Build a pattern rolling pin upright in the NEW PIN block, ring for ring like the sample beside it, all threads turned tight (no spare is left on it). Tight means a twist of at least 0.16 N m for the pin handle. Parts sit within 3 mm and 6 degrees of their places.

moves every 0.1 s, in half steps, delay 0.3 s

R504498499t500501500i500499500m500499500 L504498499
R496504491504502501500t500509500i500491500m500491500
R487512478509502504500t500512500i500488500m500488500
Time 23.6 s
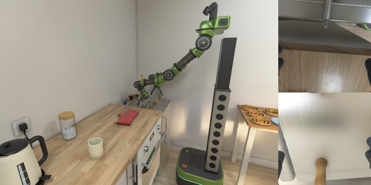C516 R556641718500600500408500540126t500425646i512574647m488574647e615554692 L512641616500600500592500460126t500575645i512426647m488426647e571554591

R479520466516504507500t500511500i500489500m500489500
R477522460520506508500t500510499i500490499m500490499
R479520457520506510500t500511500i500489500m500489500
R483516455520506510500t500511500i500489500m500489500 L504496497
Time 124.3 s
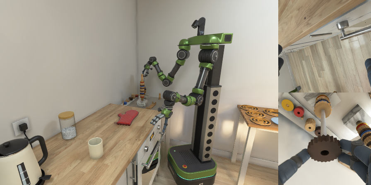C516 R515581737466592482548500412043t500469645i512530647m488528646e588597702 L533631487446574460559568544126t500575645i512426647m488426647e620602551

R500530498
R500534498
R500542500
R502554500
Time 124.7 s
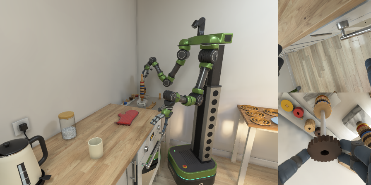C516 R515583737467593482548500412043t500469645i512530647m488528646e589597702 L533631487446574460559568544126t500575645i512426647m488426647e620602551

R502580500
R502606500
R502620500
R504620499
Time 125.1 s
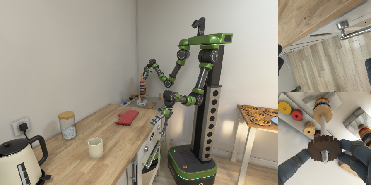C516 R515591737467593482548500412043t500470645i512530647m488528646e592599699 L533631487446574460559568544126t500575645i512426647m488426647e620602551

R504596499
R504568499t500507499i500493499m500496500
R502536500t500502500i500498500m500499500
Rt500499500i500501500m500501500
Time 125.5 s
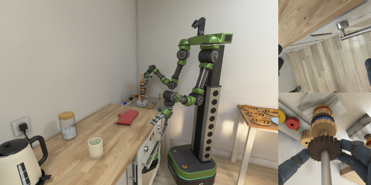C516 R515610737467593482548499412043t500470645i512530647m488528646e602603693 L533631487446574460559568544126t500575645i512426647m488426647e620602551

Rt500498500i500502500m500502500
Rt500497500i500503500m500503500
Rt500496500i500504500m500504500
hold
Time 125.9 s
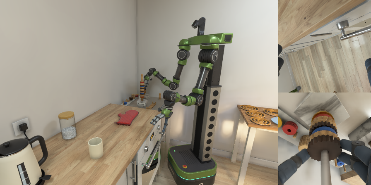C516 R515617737467593482548500412045t500468645i512531647m488530646e606605690 L533631487446574460559568544126t500575645i512426647m488426647e620602551

R502500502m500503500
hold
Rm500502500
R502498500
R502498500
hold
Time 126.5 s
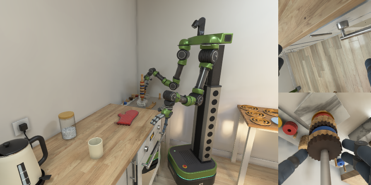C516 R515617737467593482548500412053t500464645i512535647m488534646e606605690 L533631487446574460559568544126t500575645i512426647m488426647e620602551

hold
R525492511t500496500i500504499m500504500
R543484522498502500500
R543468522498514500500i500503500
R523454512498528502500
R494444501500540502500
R474444493500546500500
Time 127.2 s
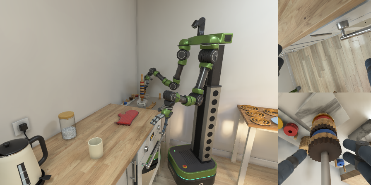C516 R518616738467593482548500412059t500462645i512538646m488537646e607605690 L533631487446574460559568544126t500575645i512426647m488426647e620602551

R459446490500548500500
R451450490500548500500
R447458490500548500500
R445466491500548500500
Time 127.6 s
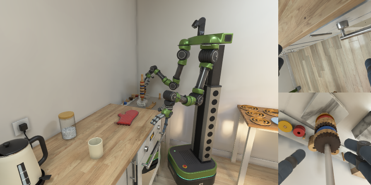C516 R519608740463592488530500405061t500460645i512539647m488539646e605604691 L534631487446574460559568544126t500575645i512426647m488426647e620602551

R442478494500548502500
R440488494500548502500
R440500496500548502500
R442510498500548500500
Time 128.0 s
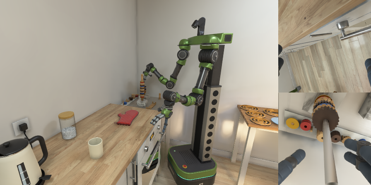C516 R510601738461592499502499400061t500460645i512539647m488539646e594601693 L533631487446574460559568544126t500575645i512426647m488426647e620602551

R443524501502548500500
R445536503502548500500
R449548502502548502500
R454560503500548502500
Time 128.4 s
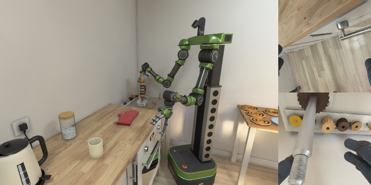C516 R499600738462592510474499403061t500460645i512539647m488539646e584597692 L533631487446574460559568544126t500575645i512426647m488426647e620602551

R456570503500548502500
R460580504500548502500
R462590504500548500500
R466596503500548500500
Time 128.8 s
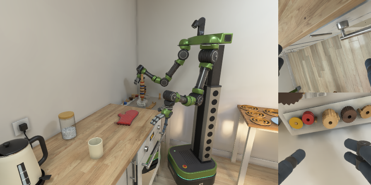C516 R490608738466592521449500414061t500460645i512539647m488539646e576593692 L533631487446574460559568544126t500575645i512426647m488426647e620602551

R470600502500548500500
R473600499502546502500
R477590499502542502500
R483574497500534502500
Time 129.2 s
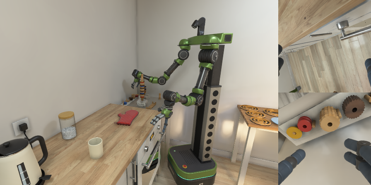C516 R484620739472592528429500429061t500460645i512539647m488539646e568588692 L533631487446574460559568544126t500575645i512426647m488426647e620602551

R491544498500522502500
R500520498
hold
hold
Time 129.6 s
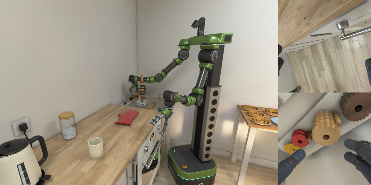C516 R479638739481591536412500452061t500460645i512539647m488539646e558579693 L533631487446574460559568544126t500575645i512426647m488426647e620602551

hold
hold
R502504500498510500500
R502512498498520498500
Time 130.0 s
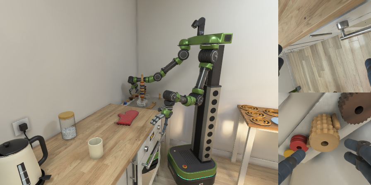C516 R478641739482591537410500456061t500460645i512539647m488539646e556577693 L533631487446574460559568544126t500575645i512426647m488426647e620602551

R502524498498522498500
R502532498
R504536499500506500500
R504532499
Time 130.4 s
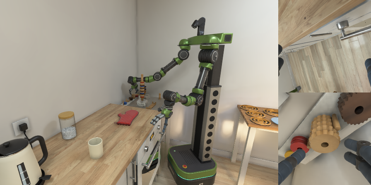C516 R478642739483591537409500459061t500460645i512539647m488539646e555575693 L533631487446574460559568544126t500575645i512426647m488426647e620602551

R506522499
hold
hold
Rt500504500i500496500m500496500
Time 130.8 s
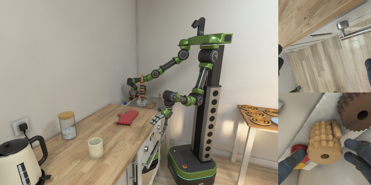C516 R478648739487591538406500466061t500460645i512539647m488539646e549568695 L533631487446574460559568544126t500575645i512426647m488426647e620602551

Rt500512500i500488500m500488500
Ri500488500
Rt500501500i500499500m500499500
Rt500503499i500498499m500498499
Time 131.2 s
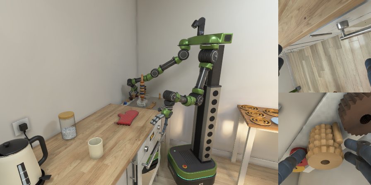C516 R478650739487591538406500466061t500461645i512539647m488538646e548566695 L533631487446574460559568544126t500575645i512426647m488426647e620602551

R504498499t500507499i500495499m500496499
Rt500510498i500492498m500493499
hold
Rt500510498i500492499m500492499
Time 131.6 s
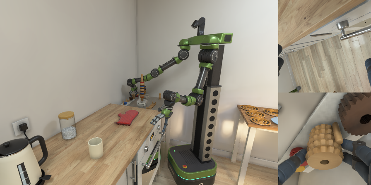C516 R478650739487591538406500466048t500467645i512532647m488532646e548566695 L533631487446574460559568544126t500575645i512426647m488426647e620602551

hold
R504492499
R504470499
R504444501
R506418501500496500500
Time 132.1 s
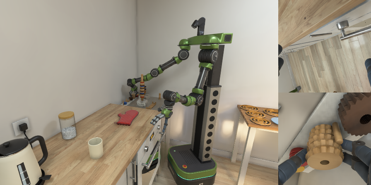C516 R478650739487591538406500466045t500469645i512531646m488531646e547565695 L533631487446574460559568544126t500575645i512426647m488426647e620602551

R507408503500488500500
R509416504500476500500
R511430506500464500500
R515442505500456500500
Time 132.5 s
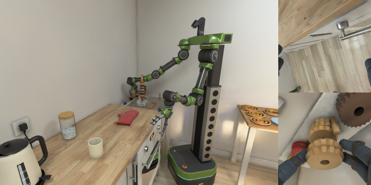C516 R478643739486592538406500466045t500469645i512531647m488531646e552571694 L533631487446574460559568544126t500575645i512426647m488426647e620602551

R519444504500452500500
R524440499500452500500
R528434496500452500500
R533430493500452500500
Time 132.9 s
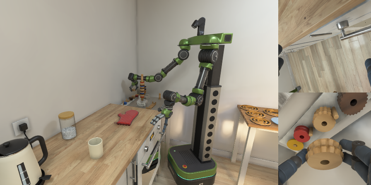C516 R479630740480592534414500450045t500469645i512531647m488531646e560580693 L533631487446574460559568544126t500575645i512426647m488426647e620602551

R535426493500452500500
R537422492500452500500
R537420490500452500500
R539418492500452500500
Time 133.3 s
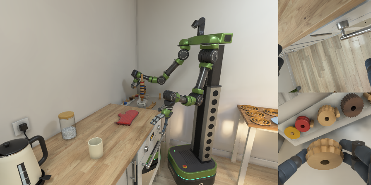C516 R483620739471592527431500428045t500469645i512531647m488531646e569588692 L533631487446574460559568544126t500575645i512426647m488426647e620602551

R539416492502452500500
R542416495502452498500
R540418498500452498500
R543422499500452498500
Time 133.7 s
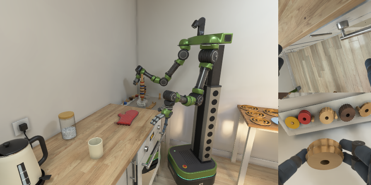C516 R488607738465592518454499411045t500469645i512531647m488531646e575593692 L533631487446574460559568544126t500575645i512426647m488426647e620602551

R543424501500452500500
R544428503500450500500
R546434505500450500500
R548444504500452500500
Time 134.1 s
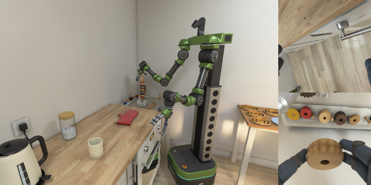C516 R495593737462592508480500402045t500469645i512531647m488531646e578594694 L533631487446574460559568544126t500575645i512426647m488426647e620602551

R550454504500452500500
R554468505500452500500
R558484504500452498500
R558502502500456500500
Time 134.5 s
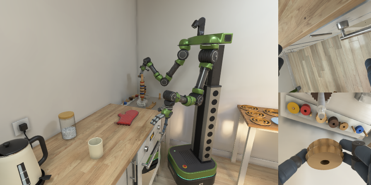C516 R502582737461592497508500400045t500469645i512531647m488531646e579594698 L533631487446574460559568544126t500575645i512426647m488426647e620602551

R551514502500464500500
R535514501500476500500
hold
R508502498
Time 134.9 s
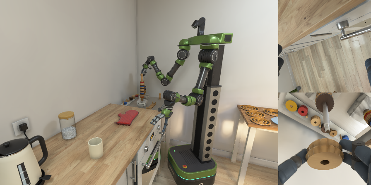C516 R510578737464592488532500405045t500469645i512531647m488531646e584595702 L533631487446574460559568544126t500575645i512426647m488426647e620602551

hold
hold
hold
R502510500498500502500
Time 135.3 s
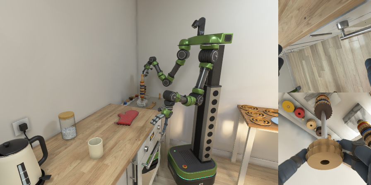C516 R515581737466592483545500411045t500469645i512531647m488531646e587596702 L534631487446574460559568544126t500575645i512426647m488426647e620602551

R502522500497500505500
R502532500
R502534500
R502538500
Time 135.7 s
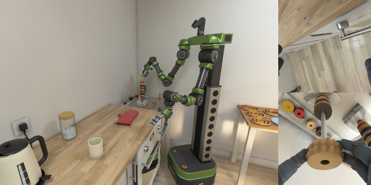C516 R515582737466592483545500411045t500469645i512531647m488531646e588597702 L533631487446574460559568544126t500575645i512426647m488426647e620602551

R504546499
R502570500
R502596500
R502612500
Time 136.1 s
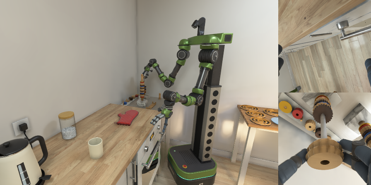C516 R515587737464592482545500411045t500469645i512531647m488531646e592599700 L533631487446574460559568544126t500575645i512426647m488426647e620602551

R504610499
R504590499
R504564499t500507499i500494499m500494499
R502536500t500502500i500498500m500498500
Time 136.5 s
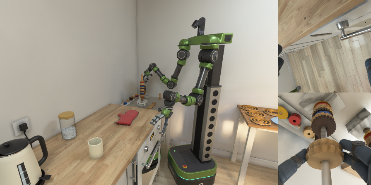C516 R515601737465592481545499411045t500469645i512531647m488531646e600603695 L533631487446574460559568544126t500575645i512426647m488426647e620602551

Rt500499500i500501500m500501500
Rt500498500i500502500m500502500
Rt500497500i500504500m500504500
Rt500497500
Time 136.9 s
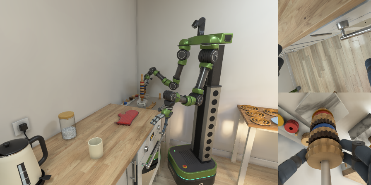C516 R515614737464592482545500411046t500468645i512532647m488531647e606605690 L533631487446574460559568544126t500575645i512426647m488426647e620602551

hold
Rt500498500
Rm500501500
hold
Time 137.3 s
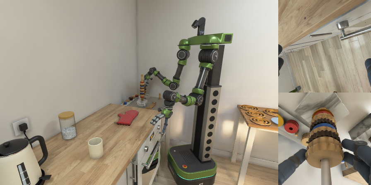C516 R515614737464592482545500411052t500465645i512535647m488534647e606605690 L533631487446574460559568544126t500575645i512426647m488426647e620602551

Rt500499500
hold
hold
hold
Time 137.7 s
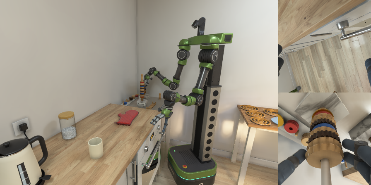C516 R515614737464592482545500411055t500464645i512536647m488535647e606605690 L533631487446574460559568544126t500575645i512426647m488426647e620602551

hold
R525492511t500497500i500503500m500503500
R539482519
R524454507
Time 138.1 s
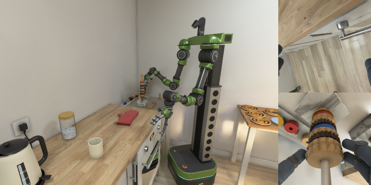C516 R515614737464592482545500411055t500463645i512536647m488536647e606605690 L533631487446574460559568544126t500575645i512426647m488426647e620602551

R489430486
R452422457
R429434435
R418462417
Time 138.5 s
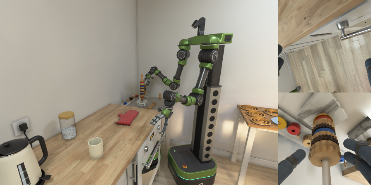C516 R519610739464592482545500411060t500461645i512538647m488538647e607605691 L534631487446574460559568544126t500575645i512426647m488426647e620602551

R416492409
R417526413
R419552423
R420574441
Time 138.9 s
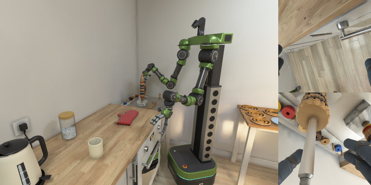C516 R507601728464592482545500411061t500460645i512538647m488538647e598602693 L533631487446574460559568544126t500575645i512426647m488426647e620602551

R422590459500498502500
R422598479
R426604497
R429606514
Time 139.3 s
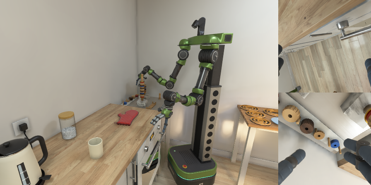C516 R493609716465592482545500411061t500460645i512538647m488538647e593601689 L534631486446574460559568544126t500575645i512426647m488426647e620602551

R434608528
R441606539
R448602545
R462586545500500502500
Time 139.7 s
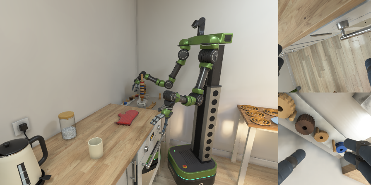C516 R482625714465592482546500411061t500460645i512538647m488538647e589600688 L533631487446574460559568544126t500575645i512426647m488426647e620602551

R477566537
R489536525
hold
R501502504
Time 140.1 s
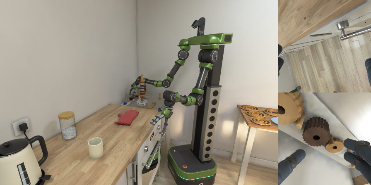C516 R471644721465592481546500411061t500460645i512538647m488538647e583597691 L533631487446574460559568544126t500575645i512426647m488426647e620602551

hold
hold
R502510500
R500522502t500504500i500496500m500496500
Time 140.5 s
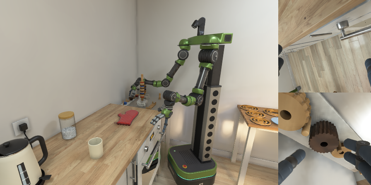C516 R470647724464591481546500411061t500460645i512538647m488538647e581596692 L534631487446574460559568544126t500575645i512426647m488426647e620602551

R500530502t500512500i500488500m500488500
R500528502t500512500i500488500m500488500
Rt500501500i500499500m500499500
R502508500t500503499i500497499m500498499
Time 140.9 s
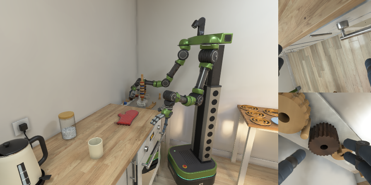C516 R470649724464592482546500411058t500462645i512537647m488537647e581596692 L533631487446574460559568544126t500575645i512426647m488426647e620602551

Rt500507498i500494498m500496499
R502496500t500510498i500492498m500493499
R502474500
R502446502t500509499i500491499m500493499
